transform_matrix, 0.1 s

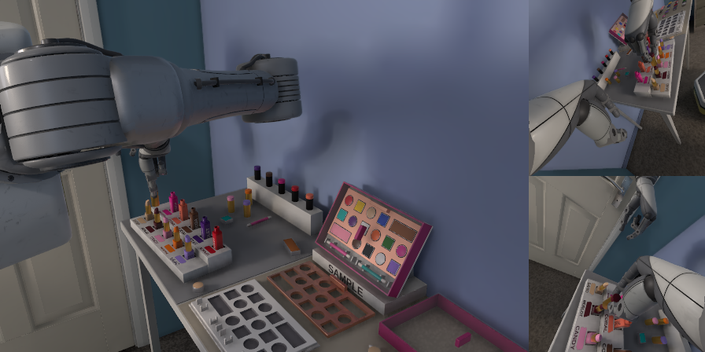R 468 275 129, 0 0 -100, 47 88 0, 6, tips 16 34 134, 17 64 135, 7 49 68, -11 46 60. L 524 501 161, 0 0 -100, -56 83 0, 14, tips 15 -29 135, 17 -73 135, 7 -47 80, -11 -43 71. Camera -79 -683 614, 64 66 -39, 71 -71 -3
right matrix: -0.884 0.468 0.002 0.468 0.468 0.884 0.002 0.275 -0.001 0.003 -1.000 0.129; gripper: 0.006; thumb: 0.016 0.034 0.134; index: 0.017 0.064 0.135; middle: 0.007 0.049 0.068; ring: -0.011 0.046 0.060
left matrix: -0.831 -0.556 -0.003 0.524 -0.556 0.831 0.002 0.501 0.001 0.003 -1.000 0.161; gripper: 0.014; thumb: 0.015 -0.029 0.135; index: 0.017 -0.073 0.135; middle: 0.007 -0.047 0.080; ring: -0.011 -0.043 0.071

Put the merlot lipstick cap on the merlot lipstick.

right matrix: -0.884 0.468 0.015 0.468 0.468 0.884 0.007 0.275 -0.010 0.013 -1.000 0.121; gripper: 0.000; thumb: 0.017 0.052 0.129; index: 0.020 0.049 0.130; ring: -0.011 0.047 0.060
left index: 0.016 -0.073 0.135
